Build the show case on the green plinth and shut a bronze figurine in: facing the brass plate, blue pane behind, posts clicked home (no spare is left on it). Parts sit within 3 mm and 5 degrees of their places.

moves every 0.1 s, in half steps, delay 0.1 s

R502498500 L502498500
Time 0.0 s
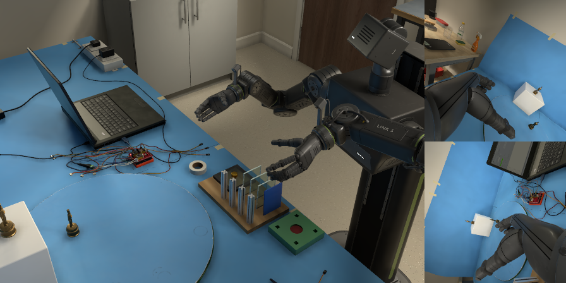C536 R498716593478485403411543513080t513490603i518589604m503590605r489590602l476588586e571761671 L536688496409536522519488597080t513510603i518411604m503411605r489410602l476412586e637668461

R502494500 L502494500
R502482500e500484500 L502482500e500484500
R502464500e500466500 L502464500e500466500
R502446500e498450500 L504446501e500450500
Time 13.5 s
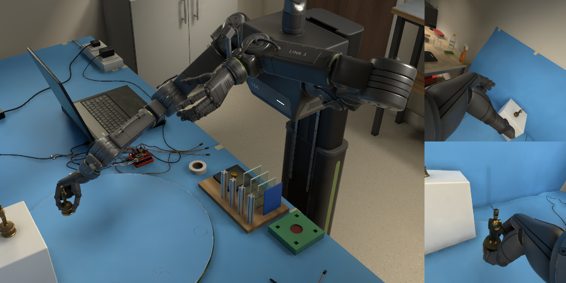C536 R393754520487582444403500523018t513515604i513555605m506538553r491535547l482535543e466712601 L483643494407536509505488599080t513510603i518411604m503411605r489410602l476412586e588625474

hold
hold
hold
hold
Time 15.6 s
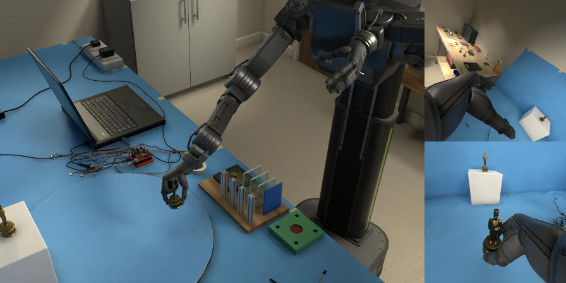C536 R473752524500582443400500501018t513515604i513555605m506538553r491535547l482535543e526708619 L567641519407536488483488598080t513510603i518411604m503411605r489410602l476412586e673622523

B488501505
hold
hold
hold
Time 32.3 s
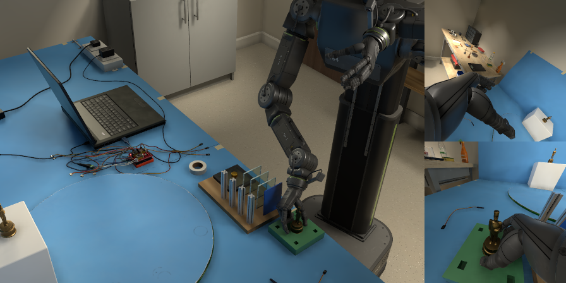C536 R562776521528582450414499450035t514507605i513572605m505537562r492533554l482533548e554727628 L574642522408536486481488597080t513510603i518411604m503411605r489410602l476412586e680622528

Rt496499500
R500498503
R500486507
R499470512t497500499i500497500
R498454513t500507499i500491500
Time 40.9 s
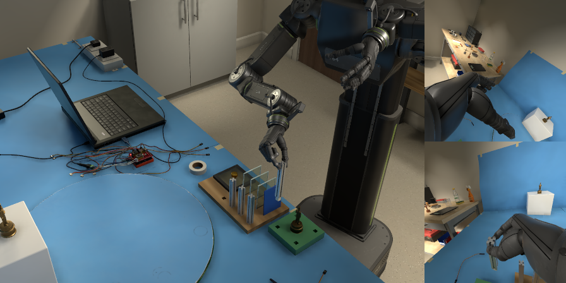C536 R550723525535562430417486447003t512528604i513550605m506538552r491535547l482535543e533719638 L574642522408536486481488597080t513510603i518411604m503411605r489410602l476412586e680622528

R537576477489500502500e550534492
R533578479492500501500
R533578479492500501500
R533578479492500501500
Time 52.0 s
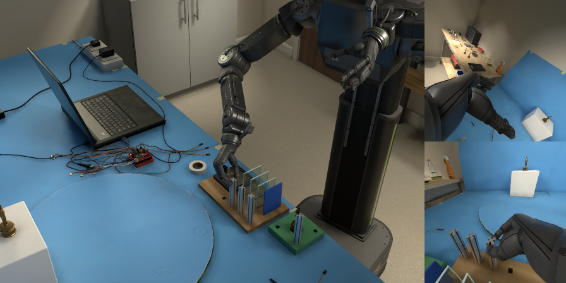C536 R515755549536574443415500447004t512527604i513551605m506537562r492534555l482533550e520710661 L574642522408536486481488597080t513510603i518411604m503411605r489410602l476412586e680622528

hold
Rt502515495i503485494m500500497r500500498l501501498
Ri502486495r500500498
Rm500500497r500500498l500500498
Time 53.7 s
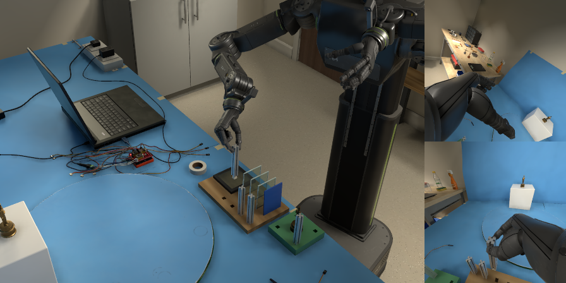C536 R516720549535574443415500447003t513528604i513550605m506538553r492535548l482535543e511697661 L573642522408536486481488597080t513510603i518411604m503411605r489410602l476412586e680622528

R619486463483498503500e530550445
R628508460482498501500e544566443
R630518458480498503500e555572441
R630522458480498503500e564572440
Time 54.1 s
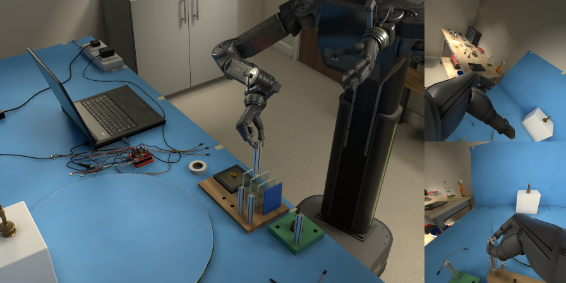C536 R534715543535569437416494446003t513528604i513550605m506538553r492536547l482535543e515703653 L574642522408536486481488597080t513510603i518411604m503411605r489410602l476412586e680622528

R630522458480498503500e571570440
R628524460480498503500e577568442
R627524462480500503500e583564444
R618534465482500501500e585558455
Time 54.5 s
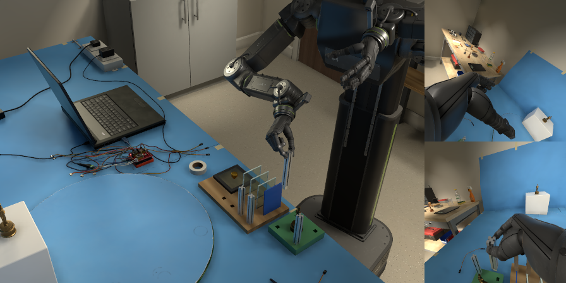C536 R556719535535563430417486446003t513528604i513550605m506538553r492536547l482535543e526715643 L574642522408536486481488597080t513510603i518411604m503411605r489410602l476412586e680622528

R605546468484498501500e581552467
R582564476487498501500e571544485
R555576486492498501500e556536501
R531582495494500501500e542528511
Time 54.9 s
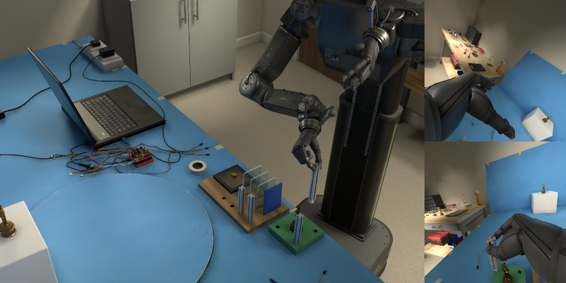C536 R574726529534557425417481447003t513528604i513550605m506538553r492536547l482535543e539724637 L574642522408536486481488597080t513510603i518411604m503411605r489410602l476412586e680622528

R514584501e531522515
R503584502e525518516
R500584503e524516515
R500568503
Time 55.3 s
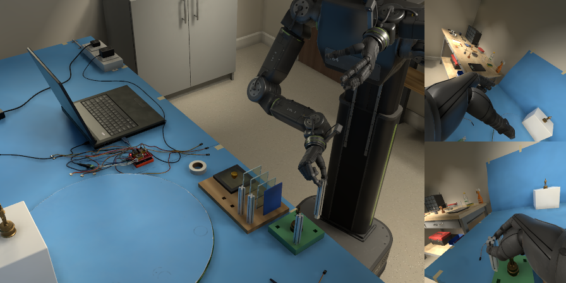C536 R577740528534555424417479448003t513528604i513550605m506538553r492536547l482535543e546728639 L574642522408536486481488597080t513510603i518411604m503411605r489410602l476412586e680622528

R500542503
hold
hold
hold
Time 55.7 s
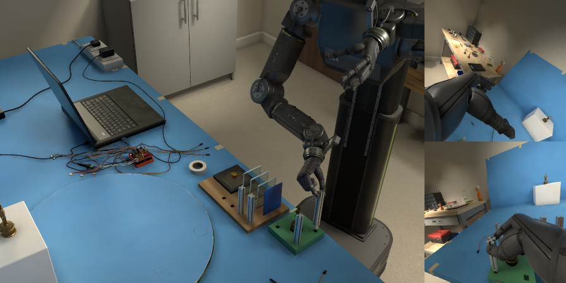C536 R578749528534555424417479448003t513528604i513550605m506538553r492536547l482535543e548730641 L574642522408536486481488597080t513510603i518411604m503411605r489410602l476412586e680622528

R500498503
hold
hold
hold
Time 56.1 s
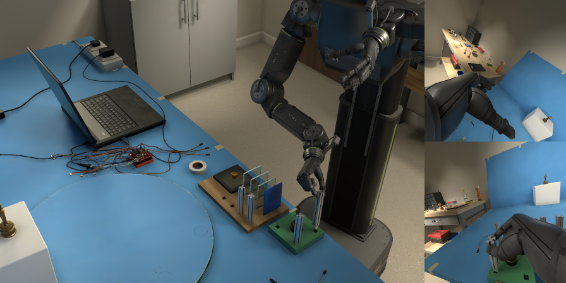C536 R578749528534555424417479448003t513528604i513550605m506538553r492536547l482535543e548730641 L574642522408536486481488597080t513510603i518411604m503411605r489410602l476412586e680622528

R498498503
hold
hold
R500498503
hold
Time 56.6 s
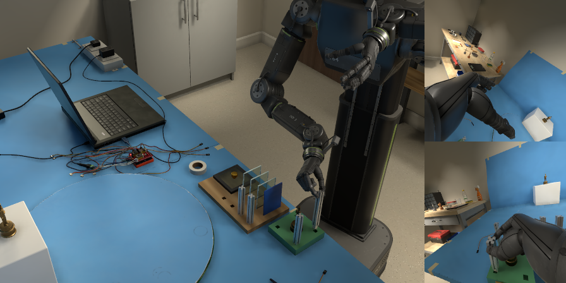C536 R577749528534555424417479448003t513528604i513550605m506538553r492536547l482535543e548730641 L574642522408536486481488597080t513510603i518411604m503411605r489410602l476412586e680622528

hold
hold
hold
hold
R499504502491500499500
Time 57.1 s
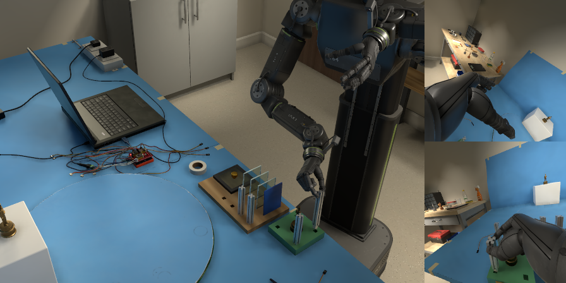C536 R577749528534555424417479448003t513528604i513550605m506538553r492536547l482535543e548730641 L574642522408536486481488597080t513510603i518411604m503411605r489410602l476412586e680622528

R498510503485498497500
R499514504
R501512506
R500508507
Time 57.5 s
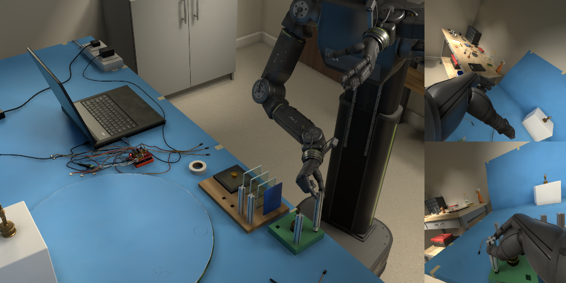C536 R577750528536550421417477448003t513528604i513550605m506538553r492536547l482535543e550731643 L574642522408536486481488597080t513510603i518411604m503411605r489410602l476412586e680622528

R502504511
R502502514
R502500511
R500498497510500497500
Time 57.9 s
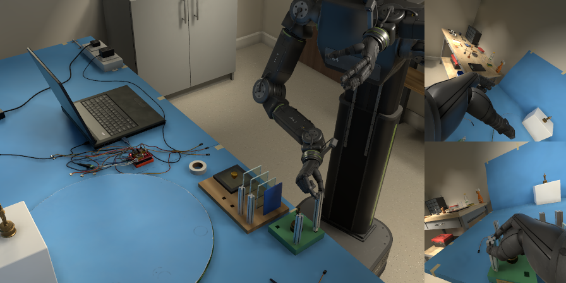C536 R577751530536550421417477448003t513528604i513550605m506538553r492536547l482535543e550731644 L574642522408536486481488597080t513510603i518411604m503411605r489410602l476412586e680622528

R496496482522500497500
R495492469531500495500
R494492464536500494500
R494492464536500494500e475462429
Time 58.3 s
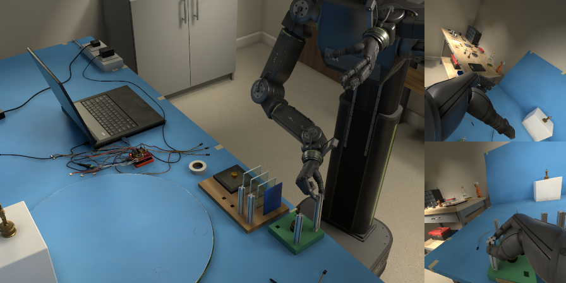C536 R577751526537559428417487446003t513528604i513550605m506538553r492536547l482535543e548728638 L574642521408536486481488597080t513510603i518411604m503411605r489410602l476412586e680622528

R496492465536498494500
R496494475525498496500
R496498485
R498500493506500499500
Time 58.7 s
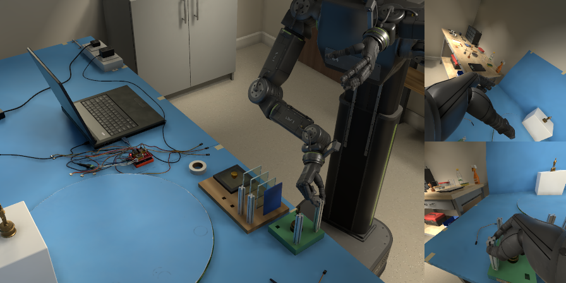C536 R576751521539569439417498444003t513528604i513550605m506538553r492536547l482535543e545724630 L574642521408536486481488597080t513510603i518411604m503411605r489410602l476412586e680622528

hold
hold
hold
R500504503
R499508504
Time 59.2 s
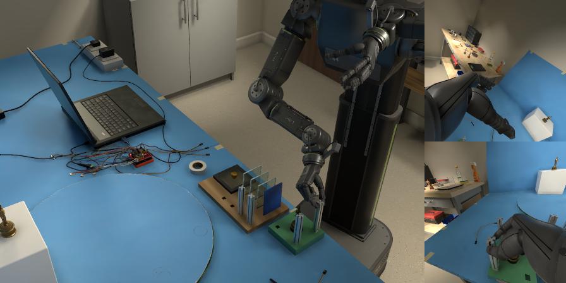C536 R576751520539570440417499445003t513528604i513550605m506538553r492536547l482535543e545723628 L574642522408536486481488597080t513510603i518411604m503411605r489410602l476412586e680622528

R499512504
R499512504
R500506503
R500500503t502511497i502489496
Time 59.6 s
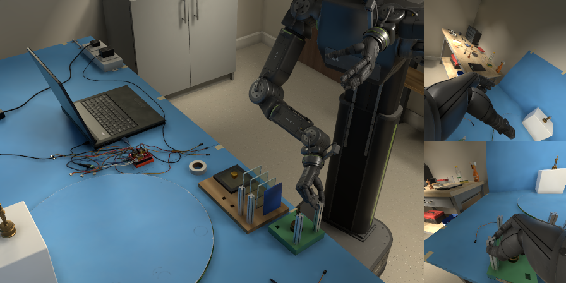C536 R576753520539569440417498445003t513528604i513550605m506538553r492536547l482535543e546724628 L574642522408536486481488597080t513510603i518411604m503411605r489410602l476412586e680622528

Rt500504499i501496499
Rt500499500i500501500
Rt500499500
Rt500498500i500502500
Rt500498500i500502500
Rt499494500i499506500m500500501r500500501l500500501
Ri499507500m500501503r500498503l501498502
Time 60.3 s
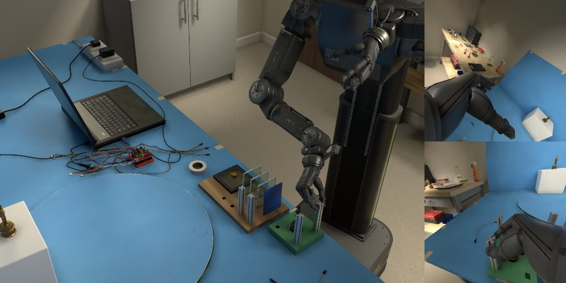C536 R576753520539570440417499445008t513525604i513553606m506538553r492536547l482535543e546724628 L574642522408536486481488597080t513510603i518411604m503411605r489410602l476412586e680622528

Rm500499506r500499505l500498505
Rt500498500m500499503r500499503l500499503
Rm499499505r500500502l500500502
Rm500499503r500500502l500500501
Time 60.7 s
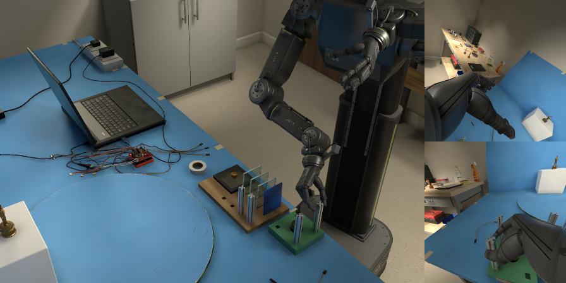C536 R576753520539570440417499445015t512520604i512560606m505537559r492534552l482533547e546724628 L574642522408536486481488597080t513510603i518411604m503411605r489410602l476412586e680622528

Rm500500504
Ri500499500m500500502l500500501
Rm500500502r500500502l500500501
Rl500500501
Rl500500501
Rr500500501l501500502
hold
R499488502
R499472502
R492460504502496507500
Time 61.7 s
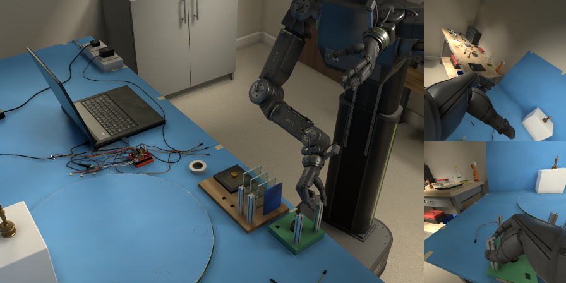C536 R576753520539570440417499445015t512520604i512559606m506536562r492534555l482533550e546724628 L574642522408536486481488597080t513510603i518411604m503411605r489410602l476412586e680622528

R481458509504488518500
R471464513507480528500
R461472516508474533500
R458478516508472536500e438456500
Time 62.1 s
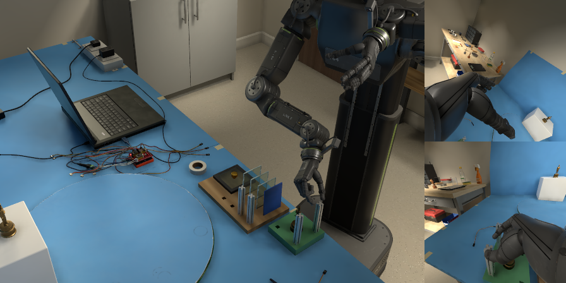C536 R574747521536574443420493440015t512520604i512559606m506536562r492534555l482533550e542721628 L574642522408536486481488597080t513510603i518411604m503411605r489410602l476412586e680622528

R458482516508472536500e440452501
R458484516507472538500
R458484516508470536500
R458484516510470537500
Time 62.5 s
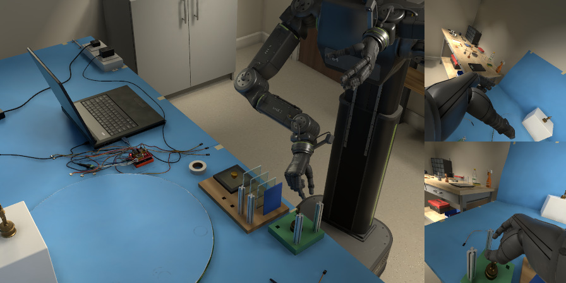C536 R565744524527584453435479427015t512520604i512559606m506536562r492534555l482533550e530712628 L574642522408536486481488597080t513510603i518411604m503411605r489410602l476412586e680622528

R461484516510470537500
R460486518510472537500
R460490518508472536500
R458490516508472536500
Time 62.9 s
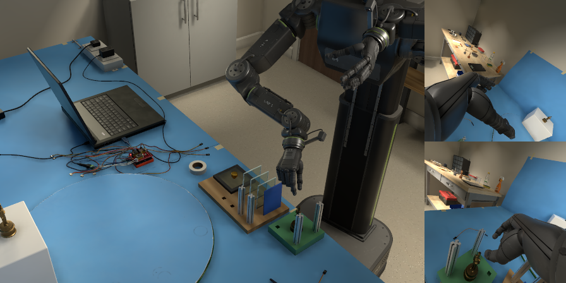C536 R559742526517590460452472417015t512520604i512559606m506536562r492534555l482533550e524706629 L574642522408536486481488597080t513510603i518411604m503411605r489410602l476412586e680622528

R460492518507472538500
R460494518509472539500
R460494518510470537500e468450504
R460498518510472537500e470448503
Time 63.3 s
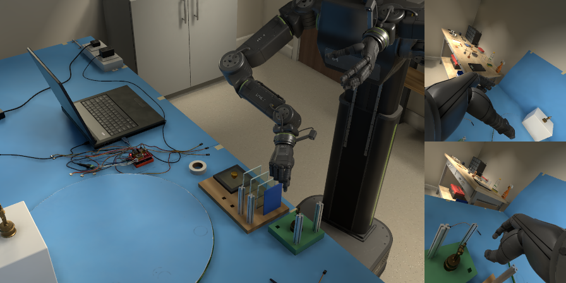C536 R552741529503594466473468409015t512520604i512559606m506536562r492534555l482533550e519699630 L574642522408536486481488597080t513510603i518411604m503411605r489410602l476412586e680622528

R460498518508472536500
R460500518508472536500
R460502518508472536500
R460504518510472537500
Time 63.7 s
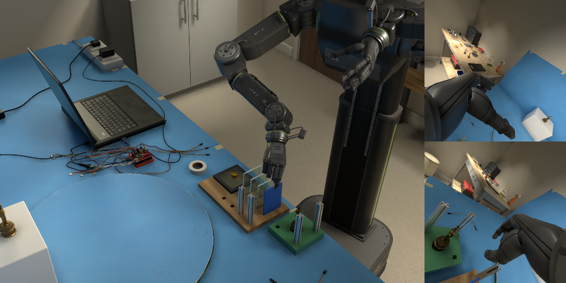C536 R545741532488595470495469405015t512520604i512559606m506536562r492534555l482533550e514691631 L574642522408536486481488597080t513510603i518411604m503411605r489410602l476412586e680622528

R460504518510472537500
R459506519510472537500
R459506519508470536500
R459506519508470536500
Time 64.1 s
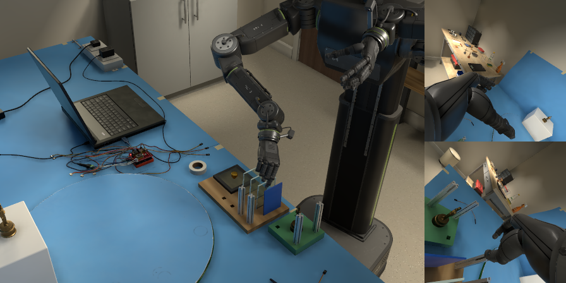C536 R537742534472592471516475405015t512520604i512559606m506536562r492534555l482533550e511685633 L574642522408536486481488597080t513510603i518411604m503411605r489410602l476412586e680622528

R459506519508472536500
R459508519510472537500
R460508520510472537500
R461514519508472536500
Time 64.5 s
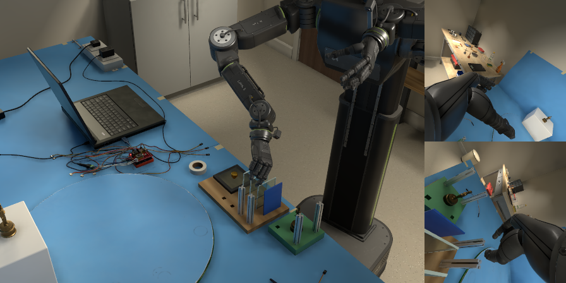C536 R530743537458586470537485408015t512520604i512559606m506536562r492534555l482533550e509680634 L574642522408536486481488597080t513510603i518411604m503411605r489410602l476412586e680622528

R465524517508476533500e496480499
R472526514506480526500
hold
R494508505
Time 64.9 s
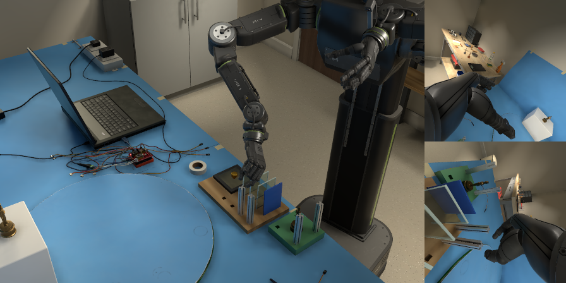C536 R523746539447578466551498414015t512520604i512559606m506536562r492534555l482533550e508677635 L574642522408536486481488597080t513510603i518411604m503411605r489410602l476412586e680622528

hold
hold
hold
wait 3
R502514501
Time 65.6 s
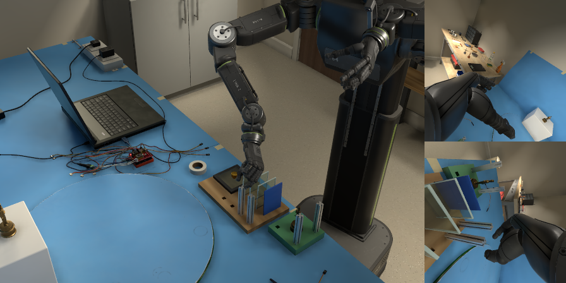C536 R522747540446577466553500415015t512520604i512559606m506536562r492534555l482533550e508676635 L574642522408536486481488597080t513510603i518411604m503411605r489410602l476412586e680622528

R502528501
R502540501
R503540502
R503528502
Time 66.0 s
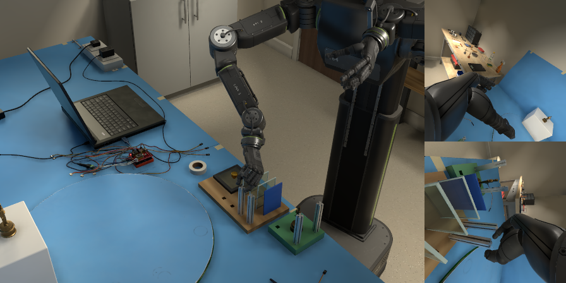C536 R522752540446577466553500415015t512520604i512559606m506536562r492534555l482533550e509679634 L574642522408536486481488597080t513510603i518411604m503411605r489410602l476412586e680622528

hold
hold
R500500503t500503500i500496500
Rt500505500i500494500
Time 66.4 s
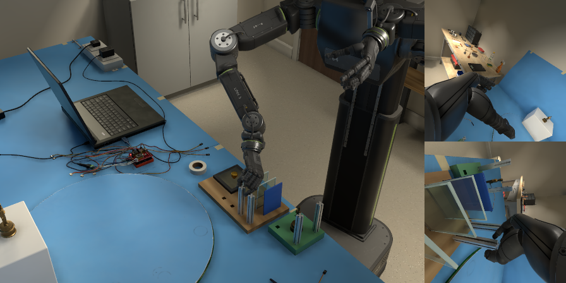C536 R522755540446577466553500415015t512520604i512559606m506536562r492534555l482533550e509682634 L574642522408536486481488597080t513510603i518411604m503411605r489410602l476412586e680622528

Rt500505500i500494500
Rt500505500i501493500
Rt500504500i501493500
Rt500504500i501493500
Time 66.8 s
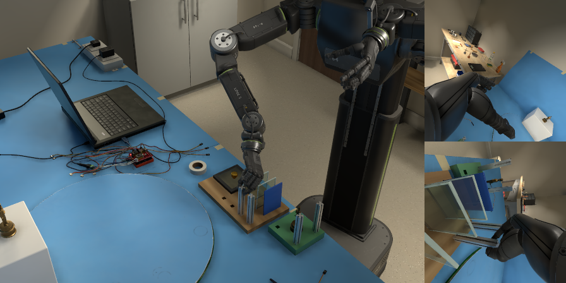C536 R522755540446577466553500415006t512525605i513552606m506536562r492534555l482533550e509682634 L574642522408536486481488597080t513510603i518411604m503411605r489410602l476412586e680622528

Rt500502499i500496499
Rt501508497i501491496m500500499r500500499l500500499
Rt502514495i503487494m500500497r500500497l500500498
Rt502516495i503486494
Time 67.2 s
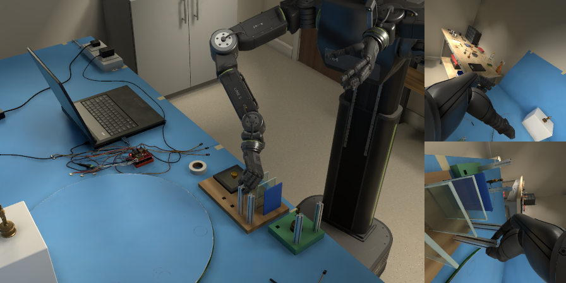C536 R522755540446577466553500415004t513526604i513549605m506536562r492534555l482533550e509682634 L574642522408536486481488597080t513510603i518411604m503411605r489410602l476412586e680622528

Rm500500497l501500498
Rm500500497r500500498l501500498
Rr500500498
Rm500500497r500500498l500500498
hold
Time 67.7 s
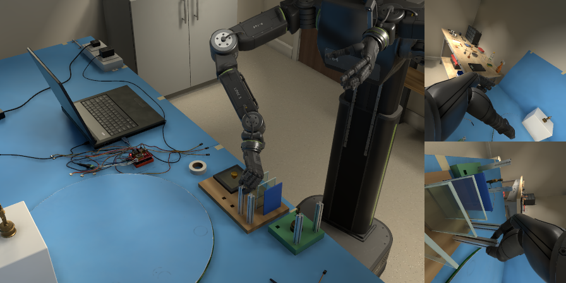C536 R522755540446577465553500415003t513527604i515549605m506536557r492534551l483533547e509682634 L574642522408536486481488597080t513510603i518411604m503411605r489410602l476412586e680622528

Rm500500497r500500498l500500498
hold
R502488501
R502470501m500501498r499501498l500501499
R502436501
R500400503e482420504
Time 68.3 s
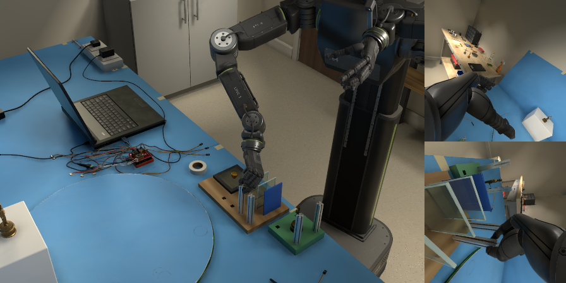C536 R522753540446577466553500415003t513527604i515549605m506537554r492534549l482533544e509681634 L574642522408536486481488597080t513510603i518411604m503411605r489410602l476412586e680622528

R500374503
R500360503t503515495r500501499l500501499
R508358496501500496500
R521362485500500490500
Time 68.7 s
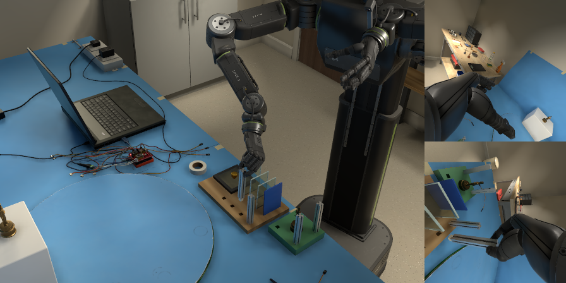C536 R522732540446577465554499416003t513527604i515549605m506537553r491535547l482535543e506663636 L574642522408536486481488597080t513510603i518411604m503411605r489410602l476412586e680622528

R541396468498498479500
R564448450496498468500
R575504441494498461500e520522443
R575546441493496462500e520554443
